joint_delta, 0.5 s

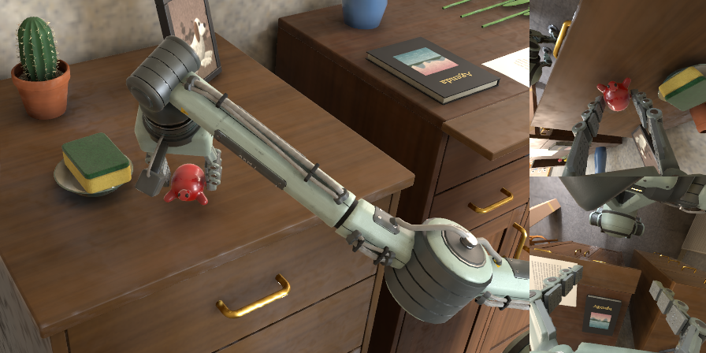R joints 160 10 -105 76 -23 107 -113, 332 34 183, 0 0 -100, 0 100 0, 116. L joints -22 114 38 46 125 -102 -59, 498 625 54, 38 -31 -87, 62 78 -1, 51. Torso joints 226. Camera -159 981 592, 65 -48 -58, -56 -83 5

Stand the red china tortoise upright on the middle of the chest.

L386597512486543647686491
